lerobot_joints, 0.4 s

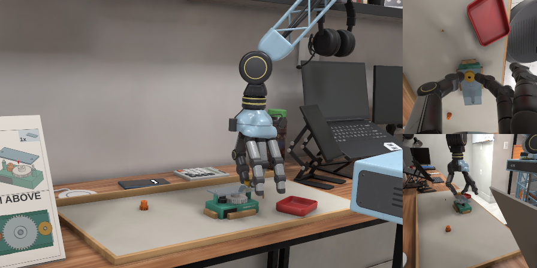R joints 44 42 46 121 -50 39 -124, 605 -64 102, -1 0 -100, -94 34 0, 20, tips 0 -24 175, 30 95 176, 0 20 177, -30 95 176. Torso joints 477. Base. Camera -203 962 422, 68 -71 -16, -72 -70 5
{"j1.pos": 43.7, "j2.pos": 41.7, "j3.pos": 46.0, "j4.pos": 120.8, "j5.pos": -49.6, "j6.pos": 39.2, "j7.pos": -123.8, "grip.pos": 13, "thumb_x.pos": 0.0, "thumb_y.pos": -24.0, "thumb_z.pos": 175.4, "index_x.pos": 30.3, "index_y.pos": 95.1, "index_z.pos": 176.4, "middle_x.pos": 0.0, "middle_y.pos": 19.8, "middle_z.pos": 177.1, "ring_x.pos": -30.3, "ring_y.pos": 94.7, "ring_z.pos": 176.2, "t1.pos": 477.4, "forward.pos": 0.0, "left.pos": 0.0, "turn_left.pos": 0.0}

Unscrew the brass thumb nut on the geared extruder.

{"j1.pos": 39.0, "j2.pos": 38.5, "j3.pos": 39.6, "j4.pos": 120.8, "j5.pos": -42.6, "j6.pos": 35.9, "j7.pos": -100.5, "grip.pos": 16, "thumb_x.pos": 0.0, "thumb_y.pos": -26.1, "thumb_z.pos": 175.5, "index_x.pos": 30.3, "index_y.pos": 95.9, "index_z.pos": 175.8, "middle_x.pos": 0.0, "middle_y.pos": 20.7, "middle_z.pos": 177.1, "ring_x.pos": -30.3, "ring_y.pos": 95.2, "ring_z.pos": 176.1, "t1.pos": 477.4, "forward.pos": 0.1, "left.pos": 0.0, "turn_left.pos": 0.0}
